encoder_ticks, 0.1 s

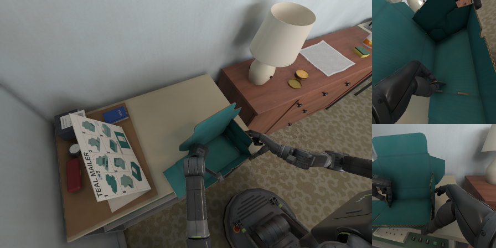R joints 31 13 -59 121 -13 -66 89, 439 97 879, 33 66 -67, 94 -17 30, 96, tips 15 -13 123, 24 109 123, 6 106 125, -10 40 66, -21 39 60. L joints 48 65 -44 98 86 -59 -34, 500 325 845, 11 7 -99, -60 80 -1, 0, tips 15 -40 124, 17 -51 125, 6 -45 63, -10 -43 56, -22 -42 51. Torso joints 243. Base. Camera 308 524 1629, 43 -25 -87, -45 -89 4
2402,2200,1382,3420,1904,1292,3060,96,15,-13,123,24,109,123,6,106,125,-10,40,66,-21,39,60,2596,2789,1550,3167,3031,1379,1658,0,15,-40,124,17,-51,125,6,-45,63,-10,-43,56,-22,-42,51,243,0,0,2048

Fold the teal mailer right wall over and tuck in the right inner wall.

2406,2200,1382,3416,1912,1293,3056,96,15,-12,123,24,102,124,6,105,125,-10,40,66,-21,39,60,2591,2787,1546,3161,3031,1380,1653,0,24,-78,101,25,-15,100,6,-45,63,-10,-43,56,-21,-41,51,242,0,0,2048
